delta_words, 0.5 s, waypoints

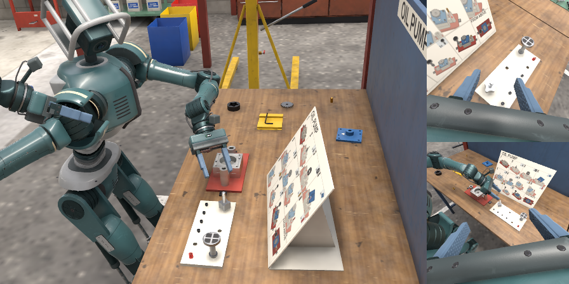R -360 458 942, 76 56 34, 55 -26 -79, 110. L -43 739 1078, 25 64 -72, -94 0 -33, 63. Base. Camera 1743, -4 51 86, 100 8 0

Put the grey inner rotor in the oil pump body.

R right 0 L right 5 down 25 near 8 tipaway 0 close 24 B500500500
